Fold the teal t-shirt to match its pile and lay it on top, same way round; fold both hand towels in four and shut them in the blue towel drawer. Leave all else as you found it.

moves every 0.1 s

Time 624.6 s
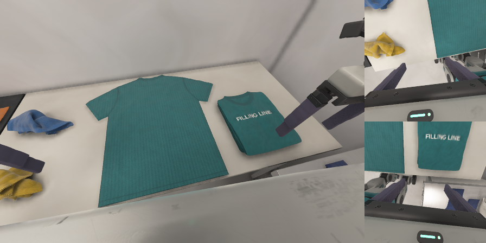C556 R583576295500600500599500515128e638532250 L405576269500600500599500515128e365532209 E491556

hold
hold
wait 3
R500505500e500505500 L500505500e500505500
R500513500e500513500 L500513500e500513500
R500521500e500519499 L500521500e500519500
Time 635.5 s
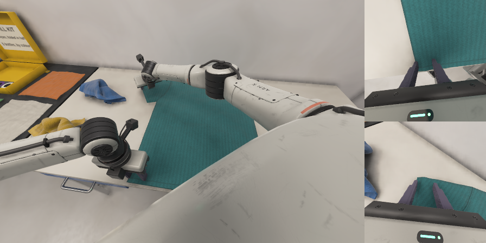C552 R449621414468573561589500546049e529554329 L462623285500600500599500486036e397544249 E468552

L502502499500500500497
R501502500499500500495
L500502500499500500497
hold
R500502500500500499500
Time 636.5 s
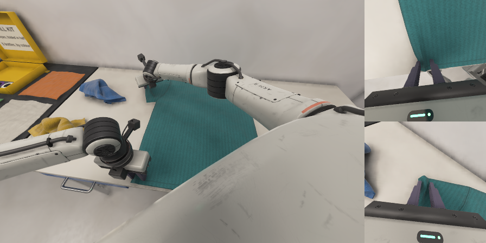C552 R450621415468573561589500546025e530554330 L463623285500600500599500486030e397544250 E468552

R505502503500500500495 L505502499500500500490
R503502501 L502502499
L500502499500500500497
hold
hold
hold
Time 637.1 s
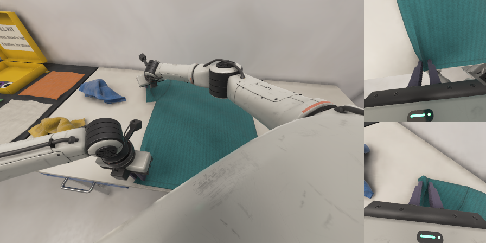C552 R451621415468573561589500546020e531554330 L464623285500600501599500486017e398544250 E468552

R504502502499500499490 L503502499500500500491
R507502503499500499490 L506502499500500500491
R506502503500500500490 L505502499
R503502501500500500500
R501502501500501499495
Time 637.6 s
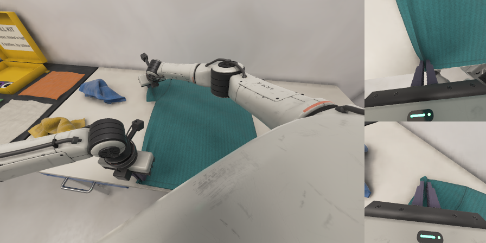C552 R453621416468573561588500547006e532554330 L465623284500600501599500486008e399544251 E468552

R501502501500501499495
hold
hold
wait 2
R503488500499503500500 L501497499499500501500e502494503
R505475500499506500500 L502492499499500502500
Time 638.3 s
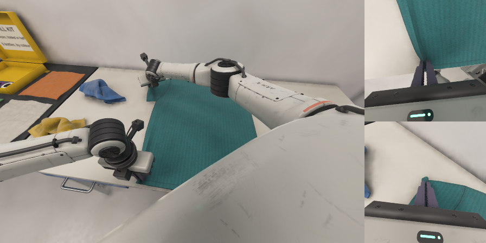C552 R454620416470573561590500545004e533553331 L466622284500600500599500486007e399544251 E468552

R507468501499507499500 L503489499500500502495
R509469499499508499500 L504489499501500502500
R512470499499508500500 L504490499500500502500
R515472499499508500500 L505490499500501502500
R518474498499507500500 L506491499500500502500
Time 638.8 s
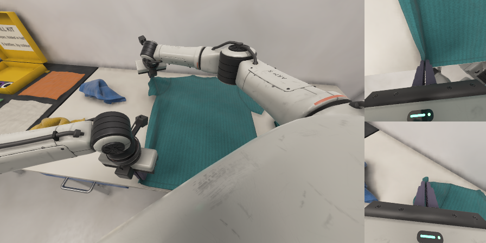C552 R459603415479574564595500531004e537544333 L468617284496600501599504485004e402540254 E468552

R521475497499507499500 L506492499500500502500
R524478497498508499500 L507493499500500502500
R525479497498508500500 L508493499
R526481496499507500500 L508494499500500502500
R528483496499507500500 L509494499
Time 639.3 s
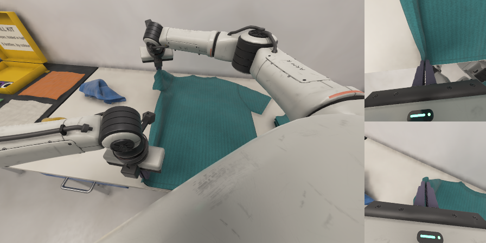C552 R472591413488576564598500518004e547538336 L472613283492600501599508485004e406537258 E468552

R529486496499507500500 L510495499501500502500
R530489496499507499500 L509496498
R531491496499507499500 L509497498500500502500
R532492496499507500500 L510497499
R533494496498507500500 L511497499500500502500
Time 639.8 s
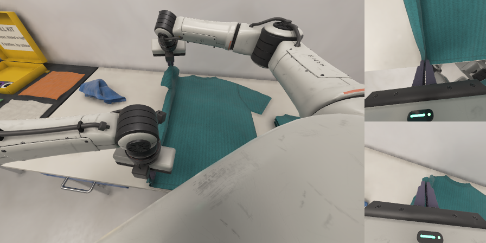C552 R489585411497577564600500505004e559534336 L477611282489599502598511486004e412536262 E468552

R533496496498507500500 L510498498
R532498495499507500500 L510499498501500502500
R532501495499507499500 L510500498
R533503496499507499500 L510501499500500502500
R533505496499507500500 L510501499
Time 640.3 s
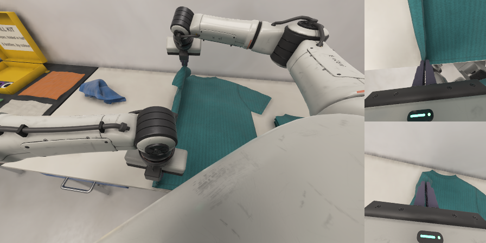C552 R507584408505578562600500492004e571534335 L482610282486599502598515486004e419536266 E468552

R532506496499507500500 L510501498500500502500
R531507495499507500500 L510502498
R531510495498507500500 L510503499501500502500
R531514496498508500500 L509504499
R529516496499508500500 L509504499500500502500
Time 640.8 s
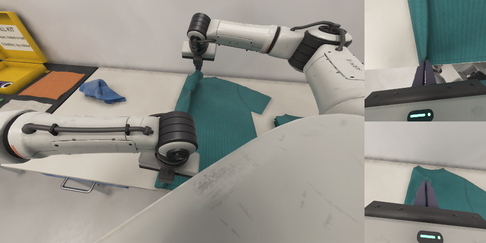C552 R524589406513579559598500479004e582535331 L488611281482598503597518486004e426536269 E468552

R527517496499507500500 L509505499500500502500
R526520496499507500500 L508506498500500502500
R525522497499508500500 L507506498501500502500
R522524497499508500500 L507507499
R519526497499508500500 L506508500500500502500
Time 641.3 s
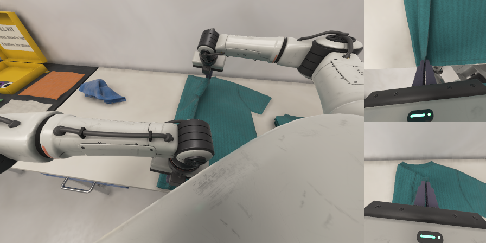C552 R538600404521580556594500465004e588539329 L492615280479598504597522486004e432538271 E468552

R516528497499509500500 L505508499500500502500
R513529498499509501500 L504508499500500502500
R509530499499508501500 L502509500500500502500
R506530499499507500500 L501509500501500502500
R503519499499505500500 L501506500
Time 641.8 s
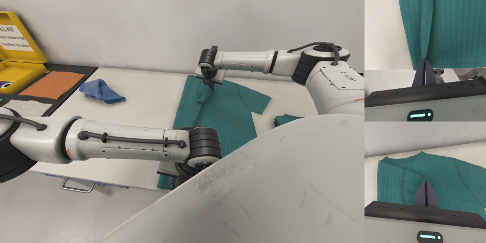C552 R544616403529582550587500451004e586544329 L494619280475597504596525486004e437540272 E468552

hold
hold
hold
hold
R495494502
R491489503
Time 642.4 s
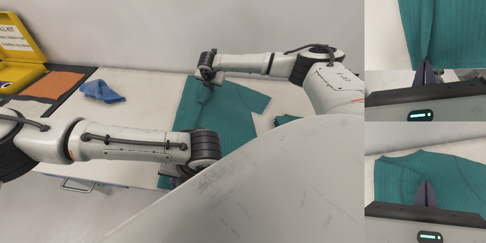C552 R544617403529582549586500449004e585545330 L494620280475597504596526486004e437540272 E468552

R488489503
R489493504
R488498504
R488503503
R488508503
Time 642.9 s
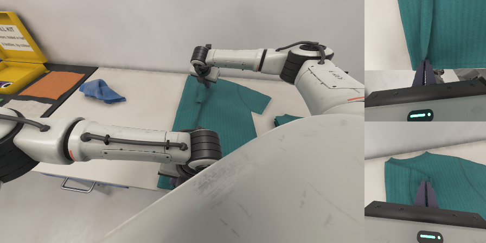C552 R537614405529582549586500449004e580544332 L494620280475597504596526486004e437540272 E468552

R489511503
R493508501
hold
R499500500
hold
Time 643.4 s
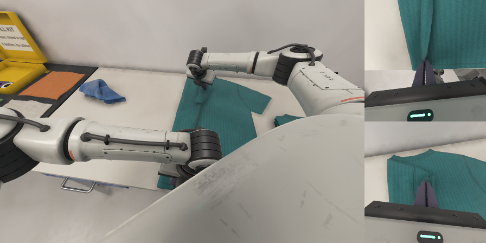C552 R534617406529582549586500449004e576546333 L494620280475597504596526486004e437540272 E468552

hold
R495489500501497500500
R489478501501494500500
R486474501501493500500
R486476501500493499500
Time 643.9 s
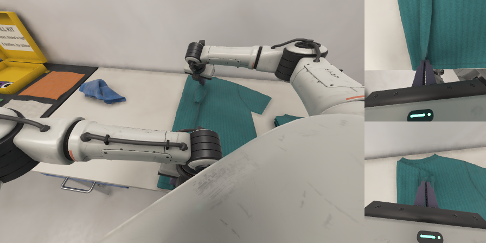C552 R529609406525581553590500457004e577543333 L494620280475597504596525486004e437540272 E468552

R485476502501493499500
R482477502501493500500
R481478503501492500500
R480478503501492499500
R478479503502492499500
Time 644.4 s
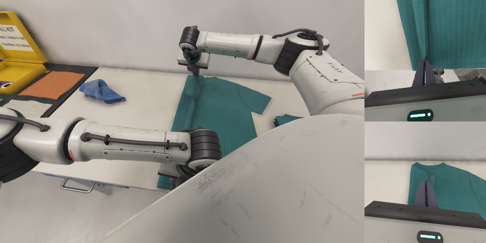C552 R519596407518580557595500470004e574539334 L494620280475597504596526486004e437540272 E468552

R478481503502491500500
R477485504501491500500
R476489504501492500500
R473491504501492500500
R471493504501491500500
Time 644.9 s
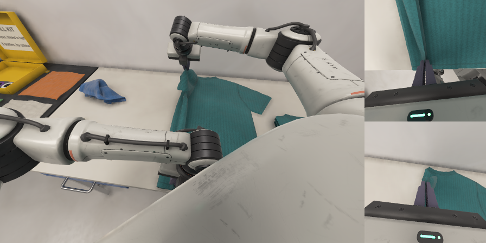C552 R506589409509579561599500486004e569536335 L494620280475597504596526486004e438540272 E468552

R471494505501491500500
R471495505501491500500
R470496504501491500500
R471499504501491500500
R473507504502492501500
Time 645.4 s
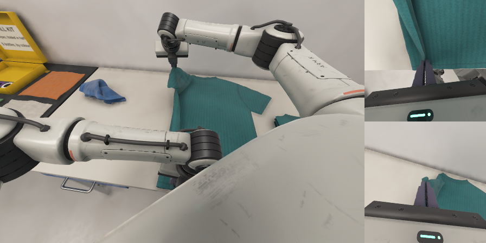C552 R490588412498578563600500503004e559536336 L494620280475597504596526486004e438540272 E468552

R476514503502493501500
R488512501501497500500
R502506500500502500500
R518502498500505500500
R530501496499507500500 L500500500499500501500
